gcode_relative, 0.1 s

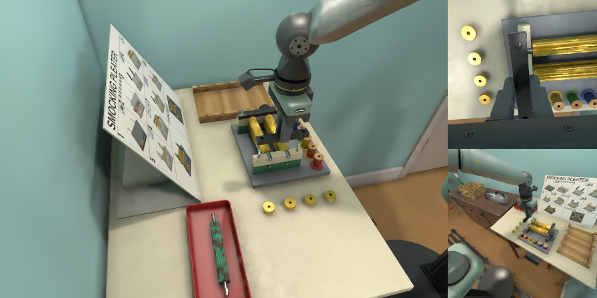R 524 -200 143, 0 0 -100, -1 -100 0, 17. Camera 761 275 612, -15 -69 -71, -98 22 -1

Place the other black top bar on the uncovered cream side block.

G91 G1 X-0.6 Y-1.4 Z-6.3 A0.0 B0.0 C0.0 S0.0
